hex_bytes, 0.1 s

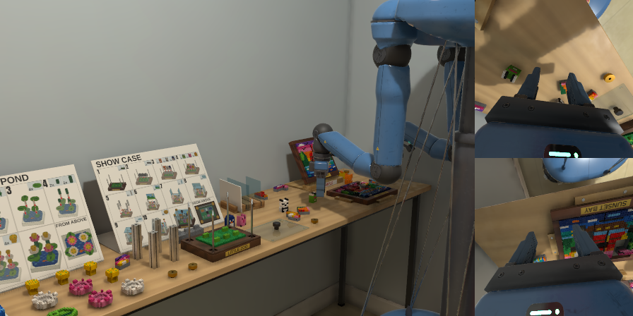R 652 527 2101, 0 100 0, -72 0 -70, 71. L 314 529 1863, -1 100 -1, -23 -1 -97, 53. Base. Camera 603, 0 21 98, 100 0 0

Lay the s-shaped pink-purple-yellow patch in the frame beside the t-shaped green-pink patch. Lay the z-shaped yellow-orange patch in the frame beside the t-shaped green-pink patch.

8008008008008008003D880080080080080080070982E94D800
